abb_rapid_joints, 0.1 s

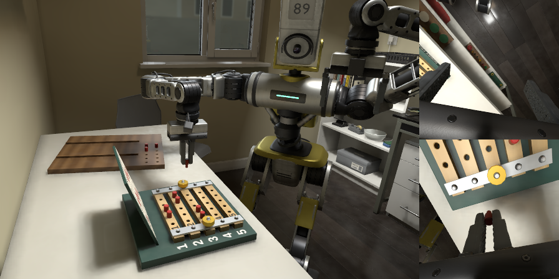R joints 87 56 -80 117 -88 98 15, 389 -222 105, 0 0 -100, 71 -70 0, 11. L joints 149 48 -109 111 -45 101 -119, 317 191 321, 0 0 -100, 0 100 0, 110. Torso joints 287. Base. Camera 1116 202 486, -84 -41 -35, -45 89 4
T_ROB_R: MoveAbsJ [87.4,56.4,-80.3,116.7,-87.9,97.6,14.9], vmax, fine, tool0;
T_ROB_R: g_MoveTo 11.4;
T_ROB_L: MoveAbsJ [148.6,47.5,-109.2,110.6,-45.5,101.0,-119.1], vmax, fine, tool0;
T_ROB_L: g_MoveTo 110.0;
Set_torso [287.3];
Set_base [0.0,0.0,0.0];

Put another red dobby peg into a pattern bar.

T_ROB_R: MoveAbsJ [87.5,45.8,-80.8,108.4,-89.3,97.7,15.6], vmax, fine, tool0;
T_ROB_R: g_MoveTo 0.4;
